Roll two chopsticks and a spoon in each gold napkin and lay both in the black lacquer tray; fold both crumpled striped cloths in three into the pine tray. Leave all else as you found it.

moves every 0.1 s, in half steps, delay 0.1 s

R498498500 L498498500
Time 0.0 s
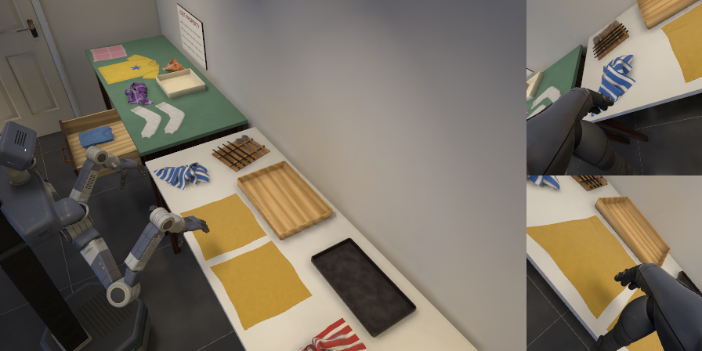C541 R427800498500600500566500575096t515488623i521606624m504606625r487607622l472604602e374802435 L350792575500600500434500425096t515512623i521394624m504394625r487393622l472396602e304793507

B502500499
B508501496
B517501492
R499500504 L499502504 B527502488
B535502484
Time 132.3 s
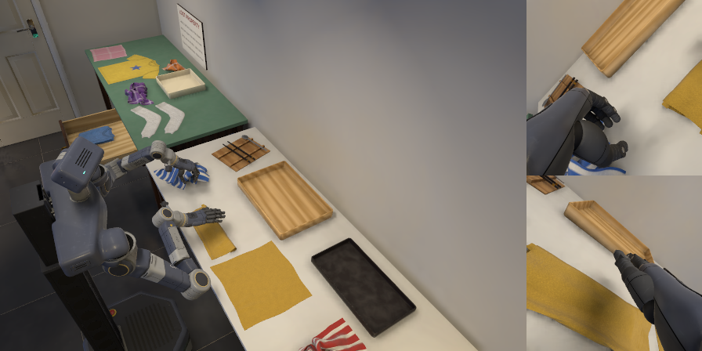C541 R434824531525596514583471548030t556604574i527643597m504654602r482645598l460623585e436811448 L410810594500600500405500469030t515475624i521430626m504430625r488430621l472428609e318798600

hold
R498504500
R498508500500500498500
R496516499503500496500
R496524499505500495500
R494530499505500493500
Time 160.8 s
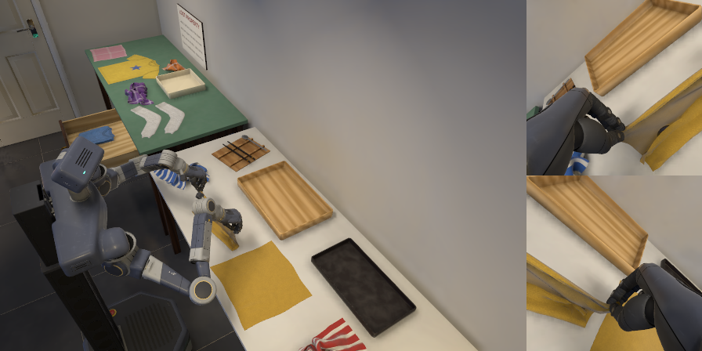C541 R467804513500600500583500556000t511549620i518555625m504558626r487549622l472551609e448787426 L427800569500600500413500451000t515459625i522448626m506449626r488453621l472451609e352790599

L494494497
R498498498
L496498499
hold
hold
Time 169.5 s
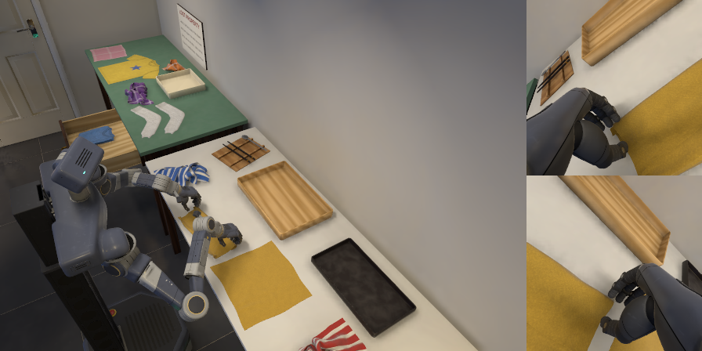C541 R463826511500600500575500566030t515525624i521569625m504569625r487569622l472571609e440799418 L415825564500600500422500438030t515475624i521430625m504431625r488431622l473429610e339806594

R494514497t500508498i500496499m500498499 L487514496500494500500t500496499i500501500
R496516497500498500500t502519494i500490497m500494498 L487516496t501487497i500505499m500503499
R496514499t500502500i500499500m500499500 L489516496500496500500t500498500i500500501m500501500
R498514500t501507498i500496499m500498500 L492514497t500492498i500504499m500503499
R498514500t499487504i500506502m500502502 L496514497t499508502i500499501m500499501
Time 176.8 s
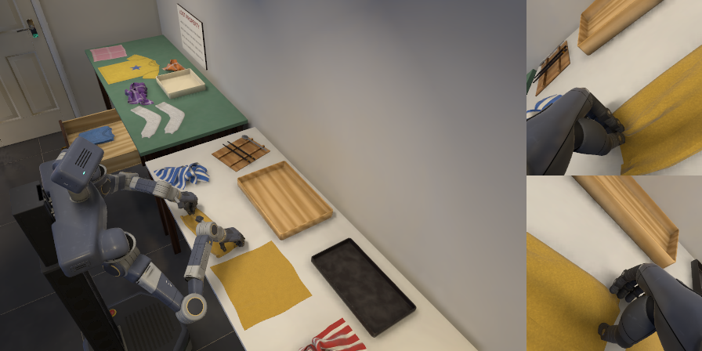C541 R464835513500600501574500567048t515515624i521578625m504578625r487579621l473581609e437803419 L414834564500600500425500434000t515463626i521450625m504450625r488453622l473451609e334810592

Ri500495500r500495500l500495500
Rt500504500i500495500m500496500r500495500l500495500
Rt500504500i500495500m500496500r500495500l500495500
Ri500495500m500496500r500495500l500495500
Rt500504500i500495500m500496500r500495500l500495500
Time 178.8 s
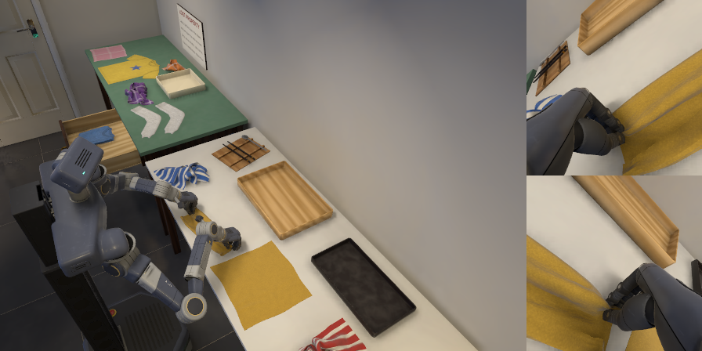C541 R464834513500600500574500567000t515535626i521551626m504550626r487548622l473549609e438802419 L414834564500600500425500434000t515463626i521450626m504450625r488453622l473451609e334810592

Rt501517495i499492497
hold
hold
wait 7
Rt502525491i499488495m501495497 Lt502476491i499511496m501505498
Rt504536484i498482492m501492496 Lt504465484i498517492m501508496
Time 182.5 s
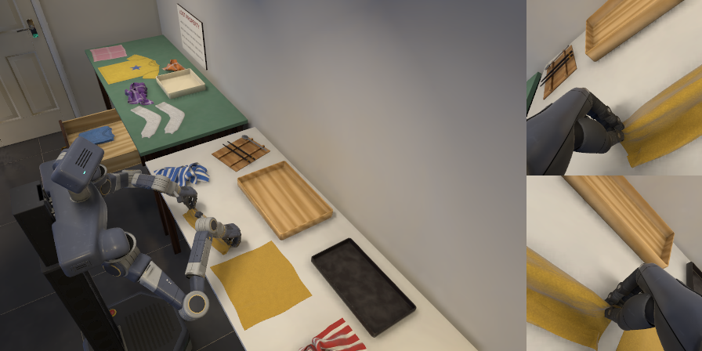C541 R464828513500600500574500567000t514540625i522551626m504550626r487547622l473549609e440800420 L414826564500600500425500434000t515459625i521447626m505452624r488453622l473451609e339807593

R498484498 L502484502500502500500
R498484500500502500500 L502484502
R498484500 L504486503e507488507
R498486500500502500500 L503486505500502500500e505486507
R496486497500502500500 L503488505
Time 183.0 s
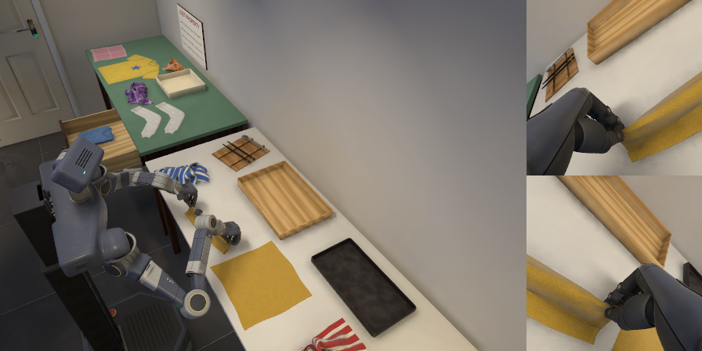C541 R464825513500600500575500566000t514540625i522551626m504550626r487547622l473549609e441798421 L415822565500600500424500435000t515459625i521447626m505452624r488453622l473451609e341805594

R496488497500504500500 L505488505500504498500
R496488497500506500500 L507488505500504498500
R495488495500506500500 L509488508500504500500
R495488495500506500500 L513490508500506500500
R495490493500508500500e506490501 L513490508500506500500
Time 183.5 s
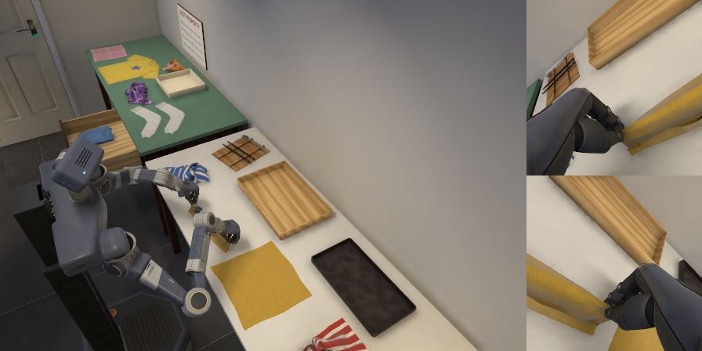C541 R463822513500600500578500563000t514540625i522551626m504550626r487547622l473549609e442797422 L417819567500600500422500438000t515459625i521447626m505452624r488453622l473451609e342802595

R495490493500508500500 L511490508500506500500
R495490493498506500500 L511490508500506500500
R495490495500506498500 L510492510500506498500
R495494495500506498500 L509494508500506498500
R497496495500504500500 L505496505
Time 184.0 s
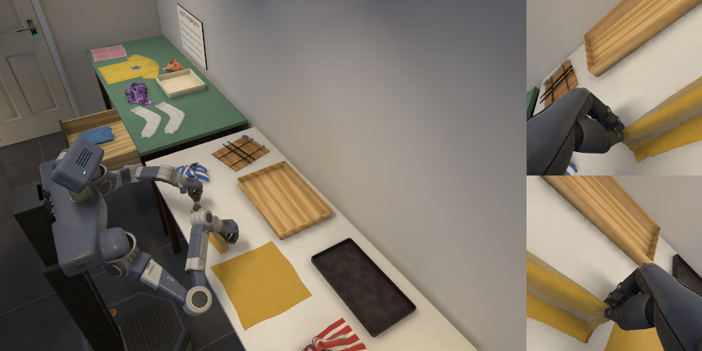C541 R463819511500600500582500558000t514540625i522551626m504550626r487547622l473549609e443795422 L421817569500600500418500442000t515459625i521447626m505452624r488453622l473451609e342801596

R496496497 L504496503500502500500
hold
hold
hold
R498498500500502500500
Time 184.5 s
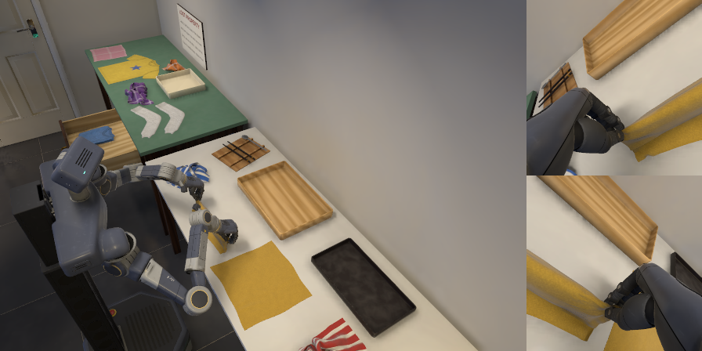C541 R462819511500600500583500556000t514540625i522551626m504550626r487547622l473549609e443795422 L422817570500600500417500444000t515459625i521447626m505452624r488453622l473451609e342800597

hold
hold
hold
R498496498 L498496500
R500494500 L500492502
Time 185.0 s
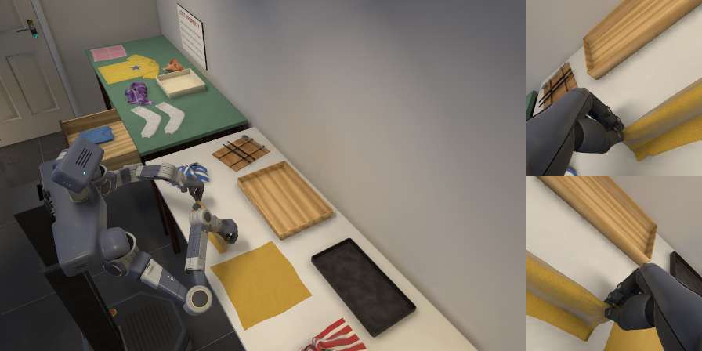C541 R462819511500600500583500556000t514540625i522551626m504550626r487547622l473549609e443795422 L422817570500600500417500444000t515459625i521447626m505452624r488453622l473451609e342800597

R500490500 L504488503500502500500
R500486500500502500500 L508486503
R502480502500504500500 L509484506500504500500
R502478502500504500500 L509480508
R502478502500504500500 L509478506500504500500
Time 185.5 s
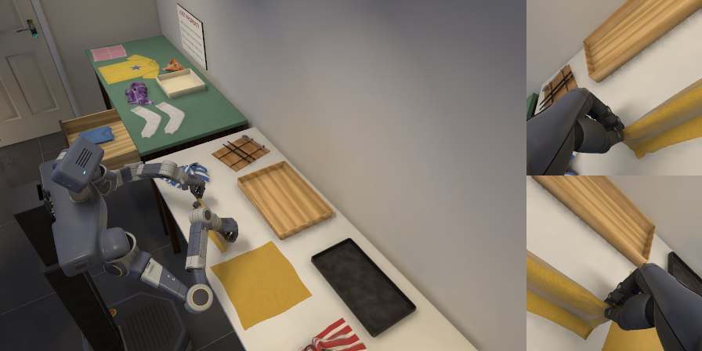C541 R463816511500600500584500555000t514540625i522551626m504550626r487547622l473549609e444794424 L424814571500600500416500445000t515459625i521447626m505452624r488453622l473451609e344798597

R502478502500504500500 L509478506500504500500e509480508
R502478500 L509478508500504500500e509480508
R502478500500504498500 L509478508500504498500e509484506
R502480500 L509482506
R502482502500502500500 L507484505500502500500
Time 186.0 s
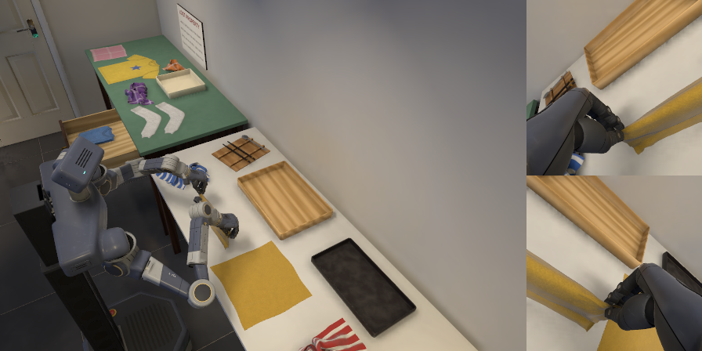C541 R464810512500600500586500552000t514540625i522551626m504550626r487547622l473549609e447790426 L427808573500600500414500449000t515459625i521447626m505452624r488453622l473451609e346794599

R500488502 L504488503
R500492500500502500500 L502492500500502500500
hold
hold
L498498500
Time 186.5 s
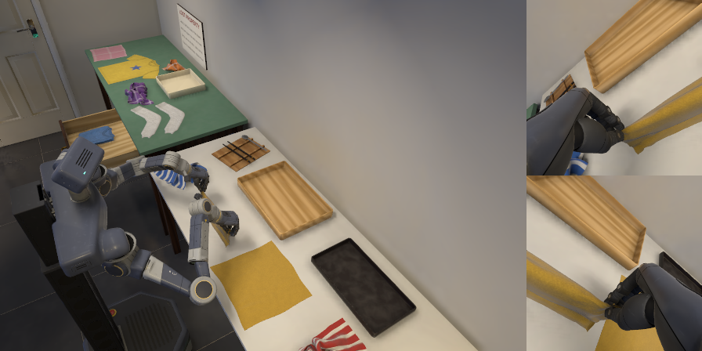C541 R464807513500600500587500550000t514540625i522551626m504550626r487547622l473549609e448789428 L428806574500600500413500450000t515459625i521447626m505452624r488453622l473451609e348792599

hold
hold
hold
hold
B501497500
B503491500
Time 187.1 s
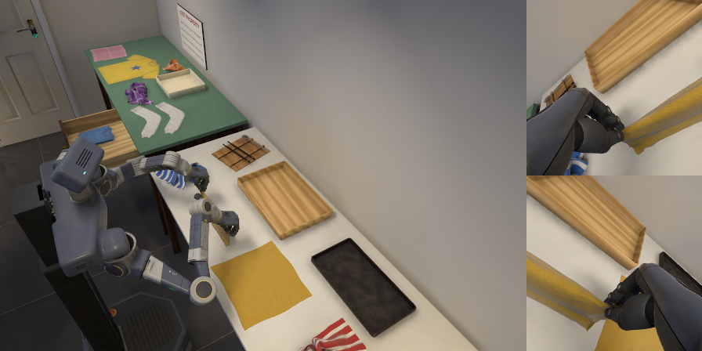C541 R464807513500600500587500550000t514540625i522551626m504550626r487547622l473549609e448789428 L428806574500600500413500450000t515459625i521447626m505452624r488453622l473451609e348792599

B506483500
B509476500
B511470500
B513464499
B516459499
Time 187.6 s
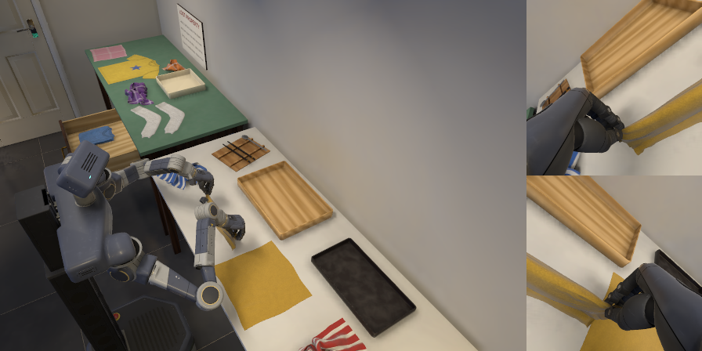C541 R472807506500600500587500550000t514540625i522551626m504550626r487547622l473549609e456789421 L436806568500600499413500450000t514456624i522446627m505452624r488453622l473451609e356792593

B518454500
B519449500
B520445499
Lt505468482 B522441499
B523438500
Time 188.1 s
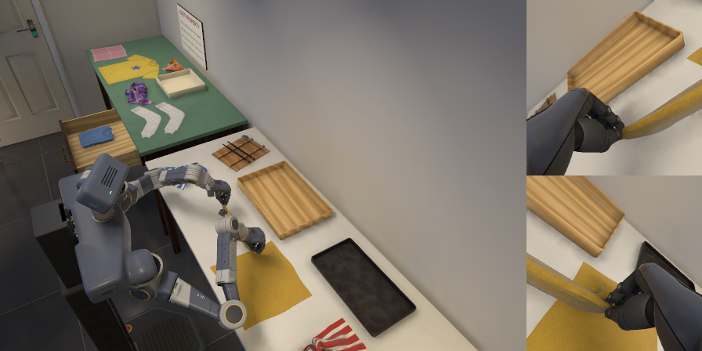C541 R494807488500600500587500550000t514540625i522551626m504550626r487547622l473549609e477789403 L458806550500600499413500450000t514455624i522446627m505452624r488453622l473451609e378792575

B524436500
B524434499
B525433499
B525432499
B525432499
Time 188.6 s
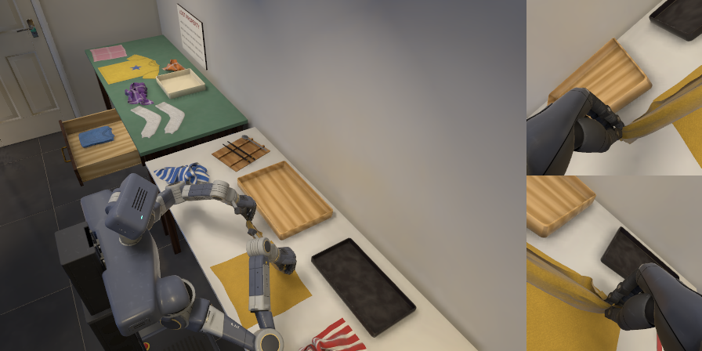C541 R523807464500600500587500550000t514540625i522551626m504550626r487547622l473549609e506789379 L487806525500600499413500450000t515454623i522445627m505452624r488453622l473451609e407792551

B524434500
B524436500
B523438499
B522440499
B521444500
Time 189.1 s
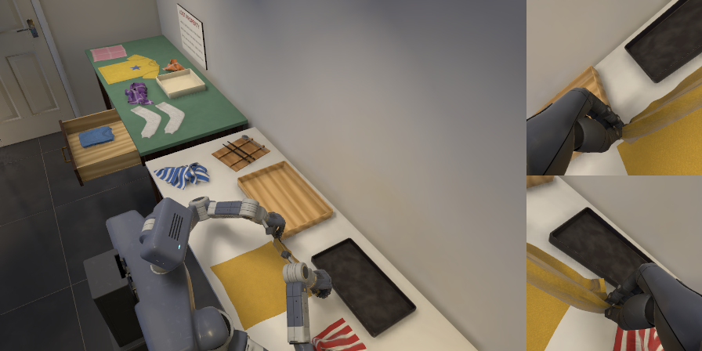C541 R552807439500600500587500550000t514540625i522551626m504550626r487547622l473549609e535789354 L517806501500600500413500451000t515454623i522444627m505452624r488453622l473451609e436792526

B520449500
B517454499
B515459499
B513464500
B511470500
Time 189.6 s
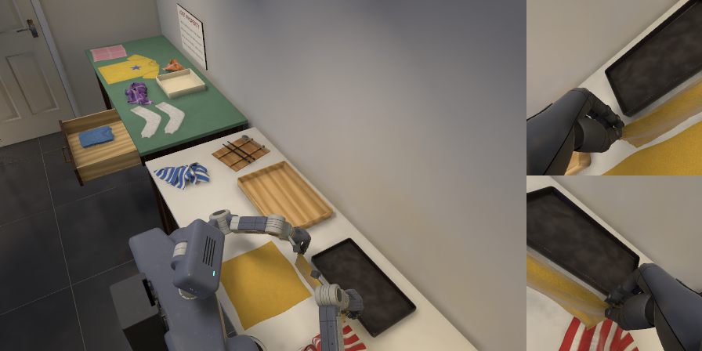C541 R575808420500600500587500549000t514540625i522551626m504550626r487547622l473549609e557789335 L540806482500600500413500451000t515453623i522444627m505452624r488453622l473451609e459792508

B509476500
B507483500
B504490500
hold
hold
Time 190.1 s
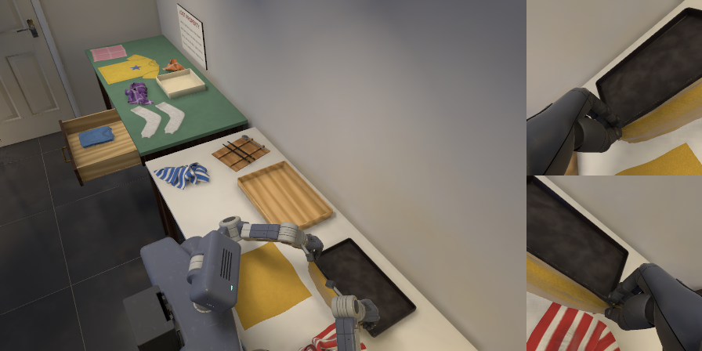C541 R585808412500600500587500549000t514540625i522551626m504550626r487547622l473549609e567789327 L549806474500600500413500451000t515453623i522444627m505452624r488453622l473451609e468792500

hold
hold
hold
hold
hold
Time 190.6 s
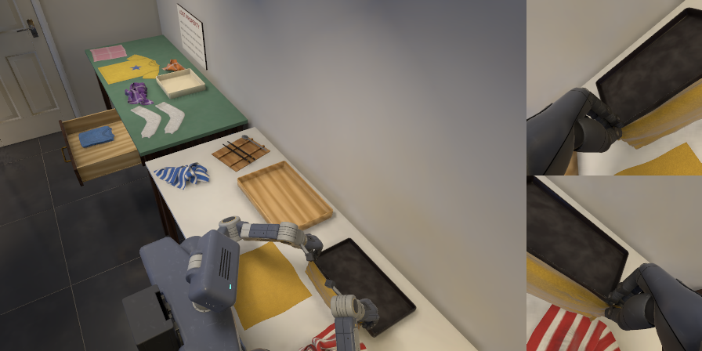C541 R584807412500600500587500549000t514540625i522551626m504550626r487547622l473549609e567789327 L549806474500600499413500451000t515453623i522444627m505452624r488453622l473451609e468792500

hold
hold
hold
hold
hold
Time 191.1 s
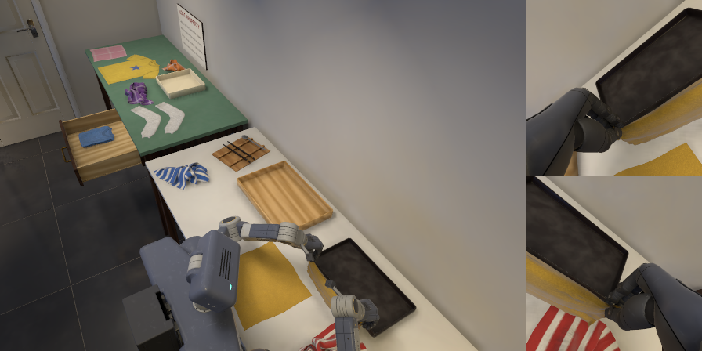C541 R584807412500600500587500549000t514540625i522551626m504550626r487547622l473549609e567789327 L549806474500600500413500451000t515453623i522444627m505452624r488453622l473451609e468792500

hold
hold
hold
hold
hold
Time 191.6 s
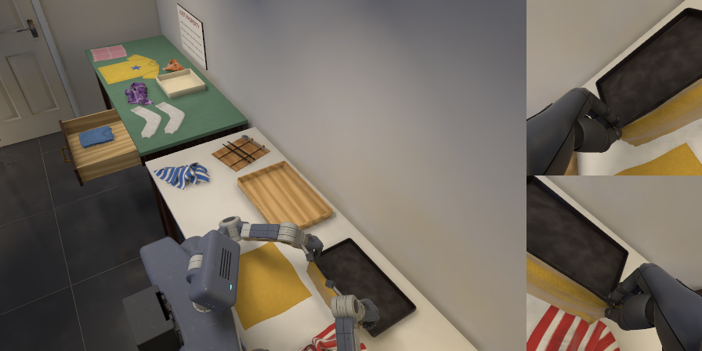C541 R584807412500600500587500549000t514540625i522551626m504550626r487547622l473549609e567789327 L549806474500600500413500451000t515453623i522444627m505452624r488453622l473451609e468792500

hold
hold
hold
hold
hold
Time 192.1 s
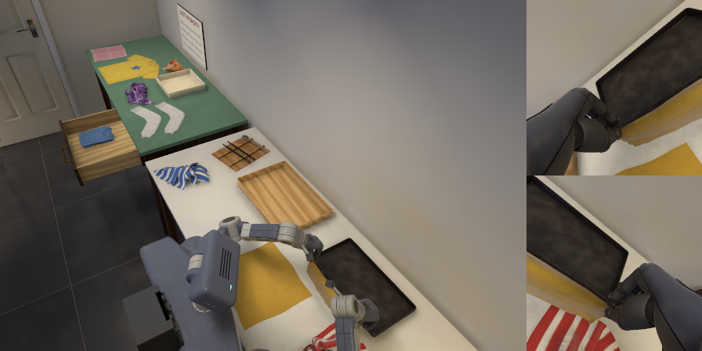C541 R584807412500600500587500549000t514540625i522551626m504550626r487547622l473549609e567789327 L549806474500600500413500451000t515453623i522444627m505452624r488453622l473451609e468792500

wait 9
R504498503 L504498503
R511498508 L511498508
R520496514 L520498514
R529496519 L527496519
R538496527 L536496526
R544496530 L544496530
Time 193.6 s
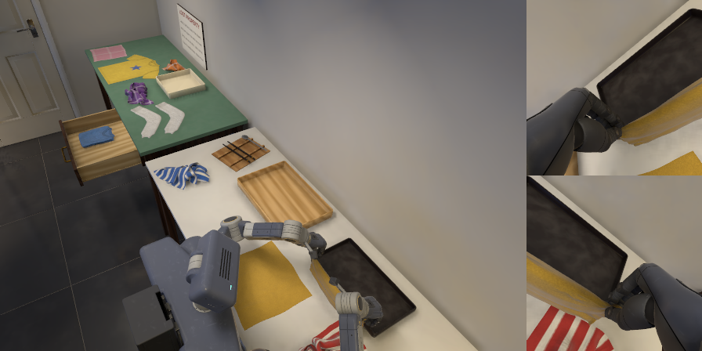C541 R589807415500600500587500549000t514540625i522551626m504550626r487547622l473549609e568788330 L553806477500600499413499451000t515452623i522444627m505452624r488453622l473451609e470791500

R549496535e510484526 L549496533
R553494535e511478530 L553494535500498498500
R557494536500498500500 L554494538
R556496538 L555496536e532476493
R554496538 L553496535e532474493
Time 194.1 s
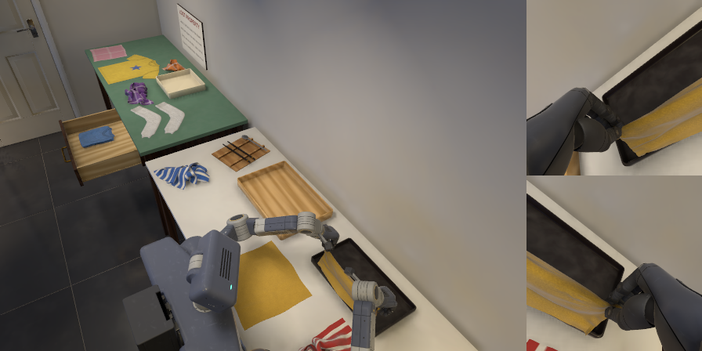C541 R603806424499600499587501550000t514540625i522551626m504550626r487547622l473549609e570783338 L567805486500600499413499450000t515452623i522444627m505452624r488453622l473451609e477787498

R553494533502500498500 L551496533
R548494530 L548496530
R544496528 L544496528
R540498525 L540498525
R539500523 L539500523
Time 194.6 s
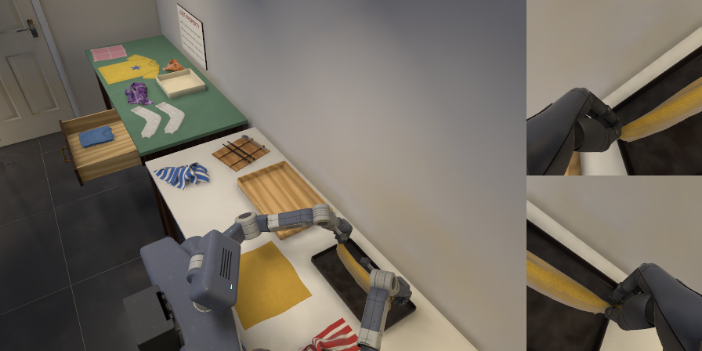C541 R617806434499600500586501550000t514540625i522551626m504550626r487547622l473549609e571779349 L582804495500600499413499450000t515452622i522444627m505452624r488453622l473451609e486781496

R539502521 L539502523
R541504523 L539502523
R539504523e495480540 L539504523
R537506523e495478544 L539506523
R537506521 L537506521
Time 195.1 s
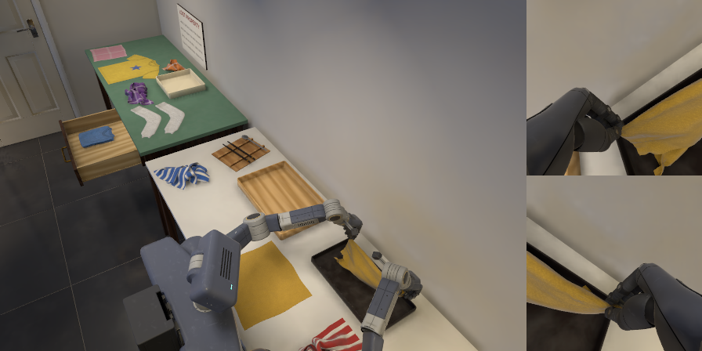C541 R629807440499600500586501550000t514540625i522551626m504550626r487547622l473549609e571775359 L593806502500600499413499450000t515451622i522444627m505452624r488453622l473451609e494777491

R533508520 L533508518
R528506517 L528508517
R522508514 L522508514
R515508509 L515506509
R508508503 L508508503
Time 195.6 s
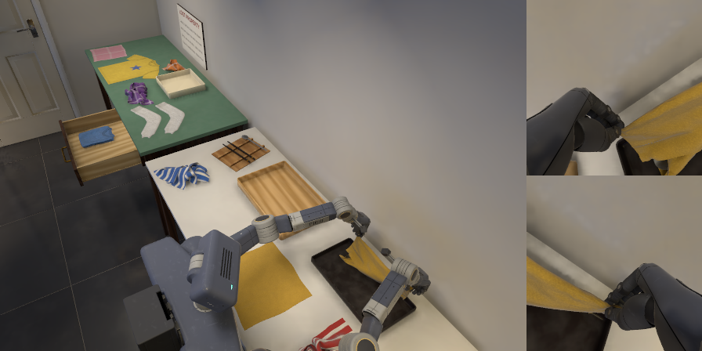C541 R638810446499600500586501550000t514540625i522551626m504550626r487547622l473549609e568770370 L602808507500600499413500450000t515451622i522444627m505452624r488453622l473451609e502772484

R502510500 L502510500
R498512500 L498512500
R494514497 L496514497
R495514495 L494514497
R495510495 L492512497
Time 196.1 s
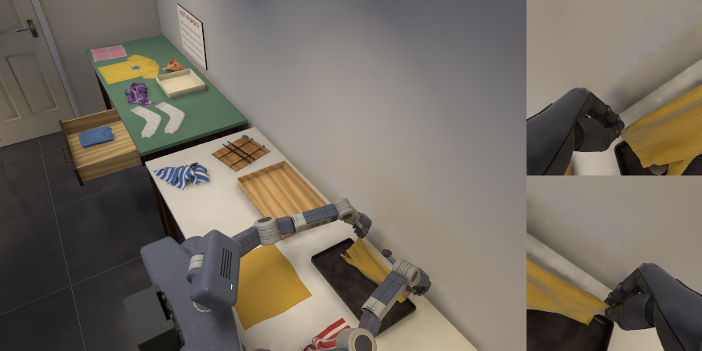C541 R639813447500600500586500550000t514540625i522551626m504550626r487547622l473549609e567771372 L604812508500600499413500450000t515450622i523444627m505452624r488453622l473451609e504773482

R493510495 L492510497t505474485
R491508494 L490508496
R489504494 L489504494
R485502491 L485502491e490506509
R482502489 L482502489e487504514
